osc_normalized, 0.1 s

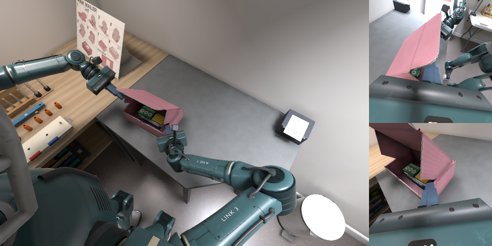R 464 -34 913, 68 56 -47, 64 -76 1, 0. L 472 176 1018, -9 -86 -50, -99 10 -1, 0. Base. Camera 159 -250 1594, 46 21 -87, 41 -91 0

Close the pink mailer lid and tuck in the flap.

[0.000, 0.000, 0.000, 0.000, 0.000, 0.000, 1.00, 0.002, 0.002, 0.005, 0.000, 0.000, 0.000, 1.00, 0.000, 0.000, 0.000]
